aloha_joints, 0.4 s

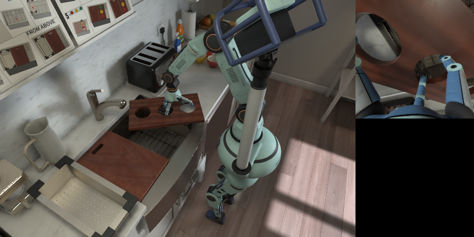R joints -2 23 118 -2 37 -34, 420 10 318, -2 -2 -100, 80 61 -3, 141, tips 0 -109 127, 38 50 151, -39 51 150. Torso joints 320. Base. Camera -115 861 1299, 35 -59 -73, -86 -50 -1
[-0.036, 0.396, 2.059, -0.037, 0.640, -0.585, 1.00, 0.000, -0.109, 0.127, 0.038, 0.050, 0.151, -0.039, 0.051, 0.150, 0.320, 0.000, 0.000, 0.000]

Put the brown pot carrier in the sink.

[-0.171, 0.423, 2.003, -0.011, 0.667, -0.175, 1.00, 0.000, -0.109, 0.126, 0.123, 0.058, 0.092, -0.124, 0.057, 0.091, 0.320, 0.000, 0.000, 0.000]
